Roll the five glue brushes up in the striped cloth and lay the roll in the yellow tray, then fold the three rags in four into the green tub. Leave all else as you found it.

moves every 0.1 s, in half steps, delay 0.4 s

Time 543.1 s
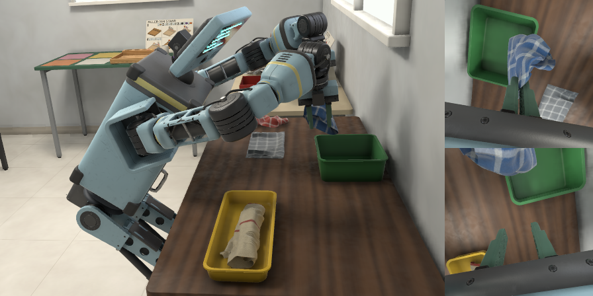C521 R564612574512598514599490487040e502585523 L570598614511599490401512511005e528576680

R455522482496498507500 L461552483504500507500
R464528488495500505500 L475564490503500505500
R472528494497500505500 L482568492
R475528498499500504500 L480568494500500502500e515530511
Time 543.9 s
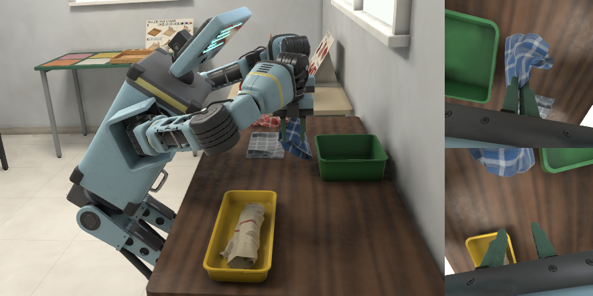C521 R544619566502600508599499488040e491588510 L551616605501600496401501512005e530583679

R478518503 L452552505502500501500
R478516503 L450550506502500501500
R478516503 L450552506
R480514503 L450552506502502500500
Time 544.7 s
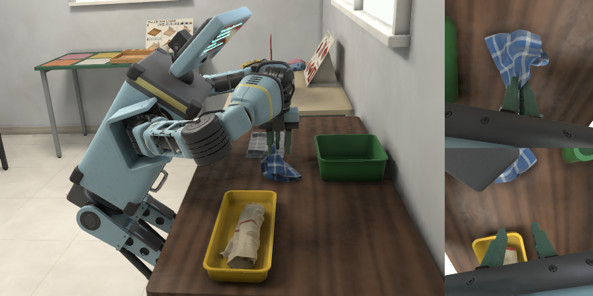C521 R533628566501600507599500488040e486592505 L533641607500600499401500512005e535595684

R484508510 L448544506e501518496
R487506507 L458536504
R491504506 L470526503
L484516502
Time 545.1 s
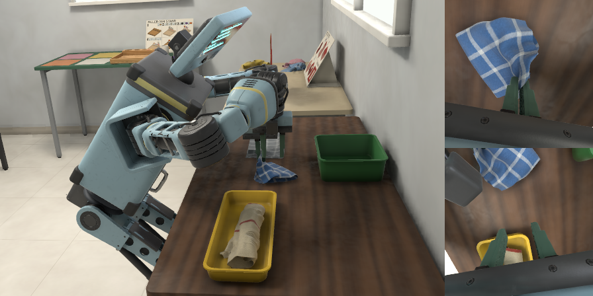C521 R529631568501600507599500488040e484593504 L521651608500600500401500512005e535599684

L494504501
hold
hold
L496502501500500502535
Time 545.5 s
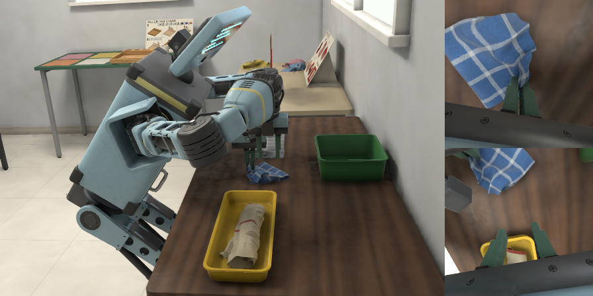C521 R527632569501600507599500488040e483593503 L513658609500600500401500512005e535602683

R500500500 L494502501
L492502502
L492496500
L494480499
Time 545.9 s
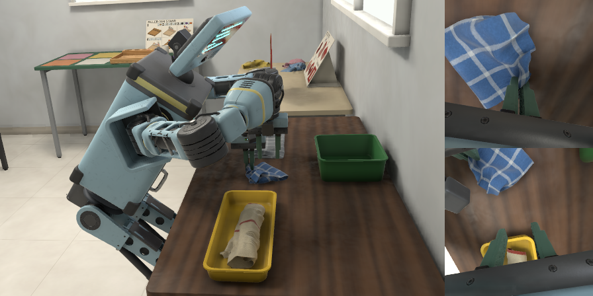C521 R527632569501600507599500488040e483593503 L513658609500600500401500512005e535603683

L498460500
L500440500
L502426500
L500428500
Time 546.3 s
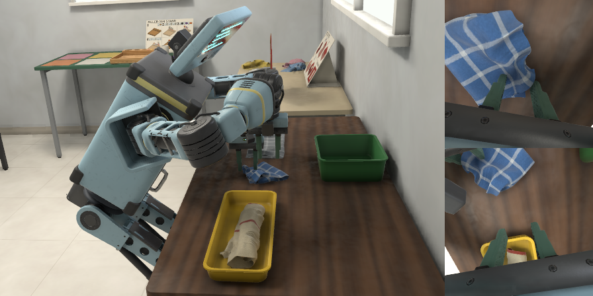C521 R527632570501600507599500488040e483593503 L511658609499600500401499512040e535603683

Re500502500 L500442500e494462499
L500466500
hold
hold
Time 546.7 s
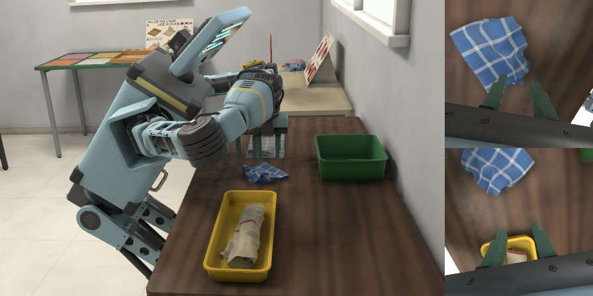C521 R527632569501600507599500488040e483593503 L511644609500600500401500512040e535597683

hold
hold
R506500507500492500500 L501500506500492498500
R512500516498486500500 L501500512500484498500
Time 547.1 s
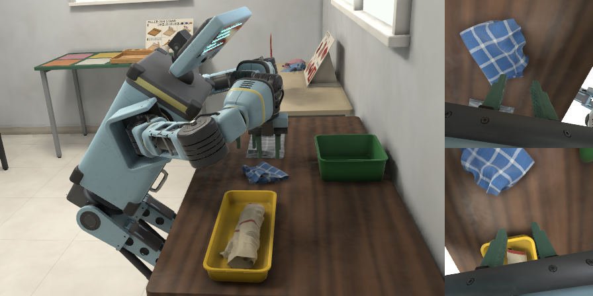C521 R527632569501600507599500488040e484593503 L511638609500600500401499512040e534592683

R516500525498478499500 L503500522500474498500
R521500530498472499500 L503500528498468499500
R524500533498470499500 L503500530498464499500
R524500533498470499500 L503500530500464498500
R524502533498468499500 L503502530500464498500
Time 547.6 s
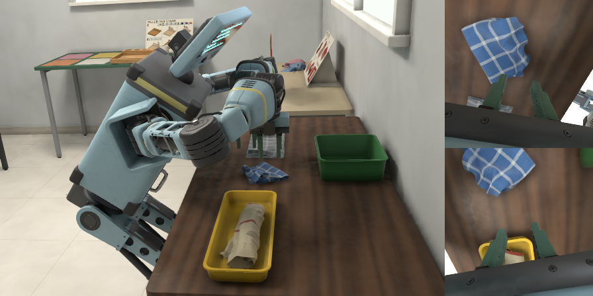C521 R528632571500600507600500493040e486593505 L511638610500600500400500506040e534591684

R522502534498468499500e530490530 L503502530500464498500
R518502535497470497500e528490530 L503502532500466498500
R517502537497470497500 L503502532500466498500
R517506547500468500500 L503504532498466500500e498492535
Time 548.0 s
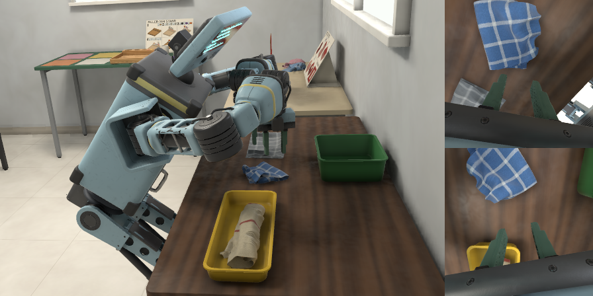C521 R533632578500600505599499515040e493592511 L512638617502600499402502481040e534590691

R518508557500466500500 L506506534498466500500
R515510564500464500500 L506506534498468500500
R510512568500464500500 L504508534500468500500
R507512566500464500500 L506508534500468500500
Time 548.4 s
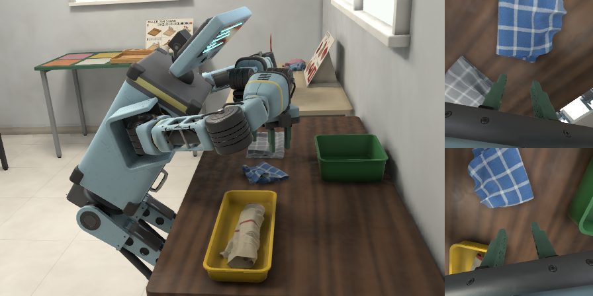C521 R537633586500600503593499538040e500591518 L512639624504600500411503455040e534589697

R507512566500464500500 L506508535500468500500
R507514566500464500500e531500561 L506508535498468500500
R507512566500466500500 L506508534498468500500e493498539
R507512566500466500500 L506508534498468500500
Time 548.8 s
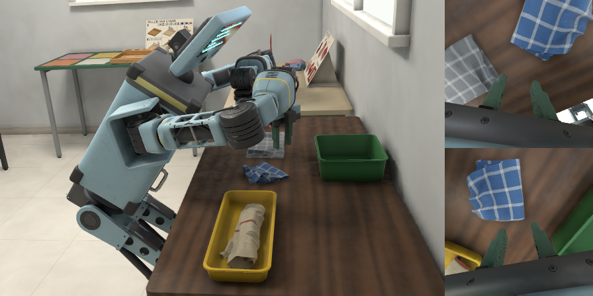C521 R540635599499600503579499561040e508592529 L513640631504600499424502435040e534588705

R508512568500464500500 L505508532498468500500
R508516568500464502500 L503512530500468500500
R507516566500464500500 L505512528500468500500
R503524565500466500500 L507516529500470500500
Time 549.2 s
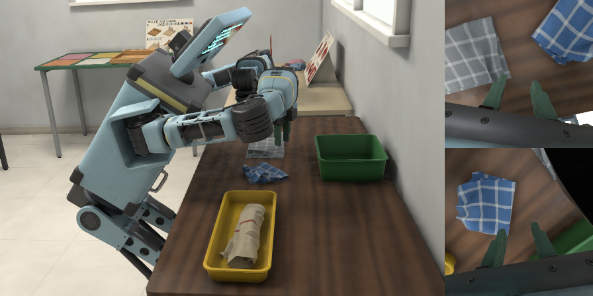C521 R542638613498600502560500580040e515593541 L515642638504600499442502418040e533589714

R500534568500470500500 L507522529498472500500
R498544570500474500500e511520565 L504528524498476500500
R496548569502478500500e508518560 L504532518500478500500e498512517
R494542555502484500500 L503528512500482500500e498510511
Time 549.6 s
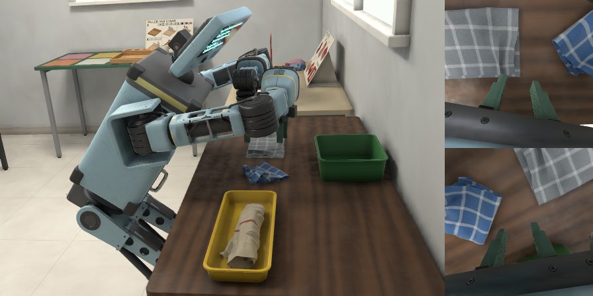C521 R543640628496600501537501593040e520595555 L516644645504600500464501407040e531589721

R495530538502488500500 L501520506500488500500e499506506
R496518519 L500512502500494500500
hold
L500500500
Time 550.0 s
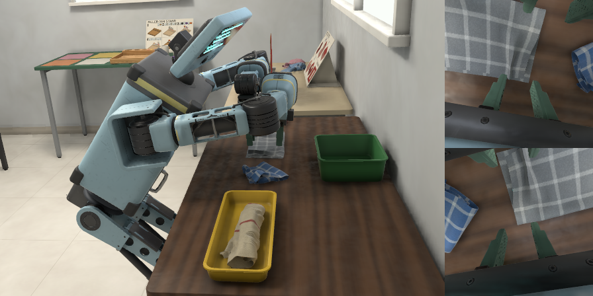C521 R543649643496600500517501599040e522599569 L517650650504600500482500402040e530593726

hold
hold
hold
R503512497 L500514500
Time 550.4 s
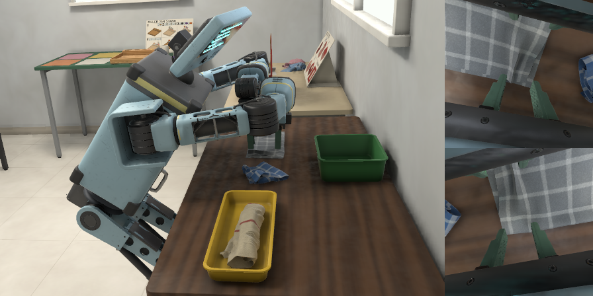C521 R542654648496600500511500599040e522602574 L517653651504600500489500401040e530594727

R505524497500498498500 L500526500
R507530496 L500532502500500502500
R505526497 L500530502
R503518497 L500518500
L498506500
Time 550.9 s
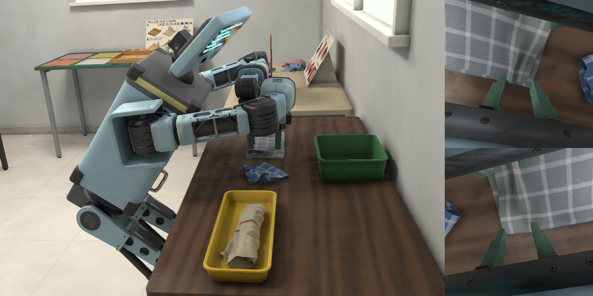C521 R542654648496600500512500599040e522602574 L517654651504600500488500401040e530594727

hold
hold
hold
R500502500 L500502500
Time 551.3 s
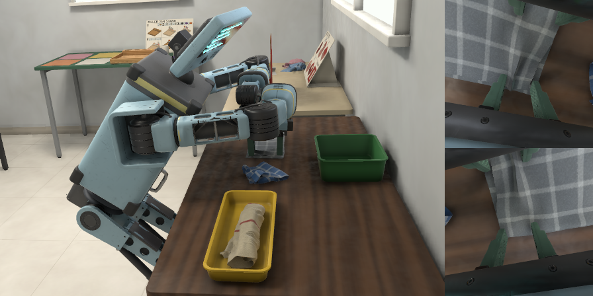C521 R543660647497600500511500599040e523605573 L517660651503600500488500401040e531598727

R498506500 L500504500
R498508500 L500506500
R500508500 L502506500
R500508500 L502506500
R500508500 L500506500
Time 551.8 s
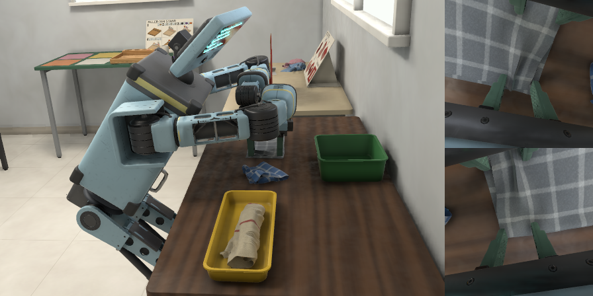C521 R543660647497600500511500599040e523605573 L517660651503600500488500401040e531598727

hold
hold
R500506502500502500493 L500504500500500500493
R501506506 L501504506
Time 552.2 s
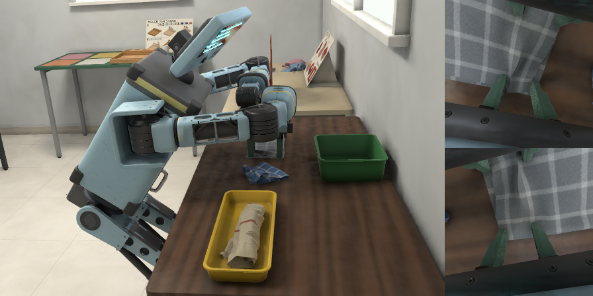C521 R543662647497600500511500599040e523606573 L517661651503600500488500401040e531599727

R503506512500500500493 L503506512498500500493
R501506514 L501506514
R502506516502500500493 L502506516500500500493
R502508516 L502506516
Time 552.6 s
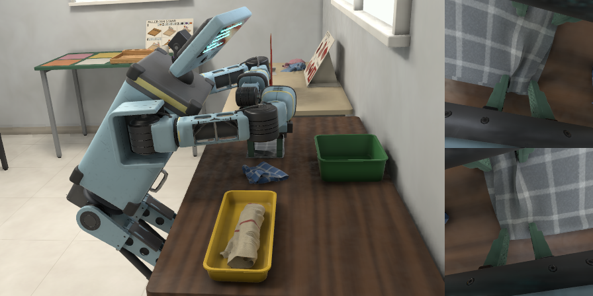C521 R543662647497600500512501599033e523606574 L517661651504600500488500401033e531599727

R501508514500500502493 L502506516500500500493
R502508510
R501506506502500500495 L501506506500500502496
hold
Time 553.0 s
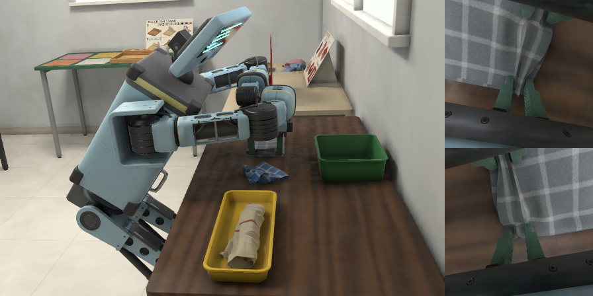C521 R543662650497600500511500599020e523606576 L517661654504600499488499401019e530599730

R500506502500500500497 L500506502500500500497
hold
hold
R502492501 L500492502502500500500
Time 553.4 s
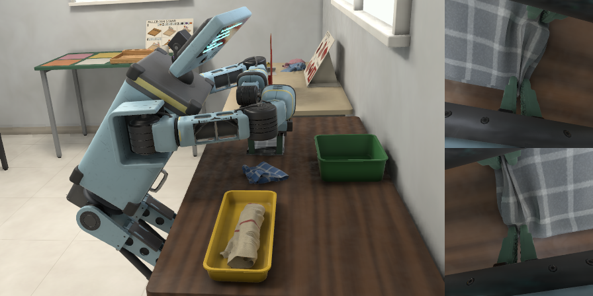C521 R543662652497600500511500599007e522607578 L518661656503600499488499401008e529599732

R502476501502502501497 L502476501502502500497
R502456500503504503500 L506454499500504498500
R503440495501506504500 L506440501500506498504
R506434492500512502504 L509434504501512498500
